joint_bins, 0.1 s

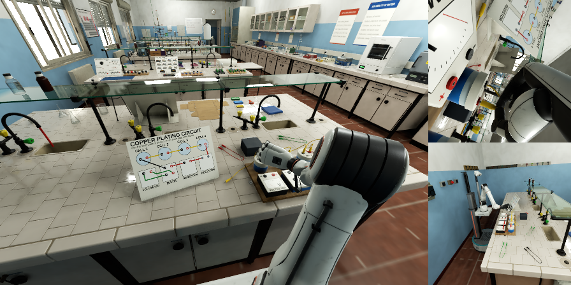R joints 45 20 120 82 76 121, 650 -277 1047, 90 -33 -29, 35 93 5, 0, tips 24 58 155, 26 75 157, 9 62 101, -14 57 90, -31 56 82. Torso joints 516. Base. Camera 26 140 1599, 80 -15 -58, -18 -98 0

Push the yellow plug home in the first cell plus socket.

128 129 128 129 128 127 0 128 128 128 128 128 128 128 128 127 128 128 128 129 129 127 128 128 128 128
